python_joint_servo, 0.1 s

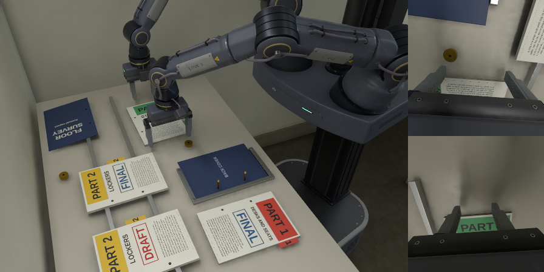R joints 29 46 2 90 -32 39 -82, 470 -410 782, 0 -1 -100, -98 20 0, 57. L joints -28 84 15 52 -37 61 -48, 521 -159 781, 0 0 -100, 98 -20 0, 110. Torso joints 518. Base. Camera 938 590 1510, -45 -62 -65, -81 59 0
right.servo_j([0.507, 0.798, 0.033, 1.572, -0.559, 0.673, -1.429])
right.gripper.move(0.057)
left.servo_j([-0.493, 1.472, 0.258, 0.899, -0.648, 1.072, -0.829])
left.gripper.move(0.110)
torso.move(0.518)
base.move(0.000, 0.000, 0.000)

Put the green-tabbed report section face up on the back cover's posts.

right.servo_j([0.504, 0.809, 0.030, 1.571, -0.561, 0.665, -1.422])
left.servo_j([-0.495, 1.482, 0.257, 0.892, -0.649, 1.069, -0.827])
